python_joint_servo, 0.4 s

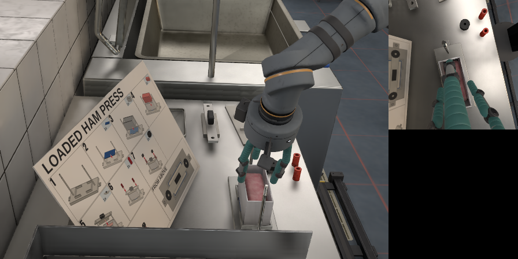R joints -14 -11 46 77 -42 79 73, 615 127 113, 0 -34 -94, -87 -46 17, 65. Torso joints 796. Base. Camera 801 899 706, -5 -84 -54, -100 3 5
arm.servo_j([-0.245, -0.199, 0.803, 1.348, -0.738, 1.380, 1.279])
arm.gripper.move(0.065)
torso.move(0.796)
base.move(0.000, 0.000, 0.000)

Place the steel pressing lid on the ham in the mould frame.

arm.servo_j([-0.233, -0.202, 0.760, 1.357, -0.742, 1.397, 1.185])
